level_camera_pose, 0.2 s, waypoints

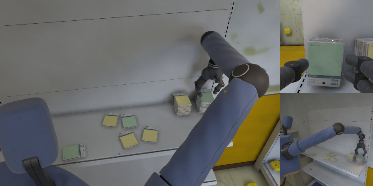R 378 941 1040, 0 100 0, -100 0 -7, 63, tips 0 -44 177, 15 42 178, -15 42 178. Base. Camera 1082, 0 67 74, 100 1 0
R595735510500600500400500493063t500500500i500500500m500500500 B500500500

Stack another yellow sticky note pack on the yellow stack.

R591733508500600500400500492064
